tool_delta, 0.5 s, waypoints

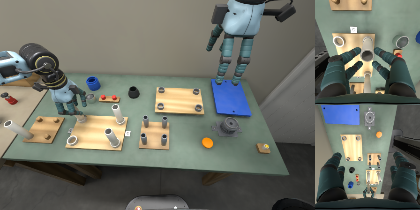R 162 225 305, 0 100 0, -5 0 -100, 112, tips 19 -66 131, 19 66 131, -19 66 131, -19 -66 131. L -310 452 320, 0 100 0, 6 0 100, 27, tips 19 21 131, 19 -21 131, -19 -19 131, -19 19 131. Base. Camera 556, 0 80 60, 100 0 0

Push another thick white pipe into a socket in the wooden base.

R499500500t500500500i500500500m500500500r500500500 L517500560500500500508t500504500i500495500m500495500r500506500 B500500500
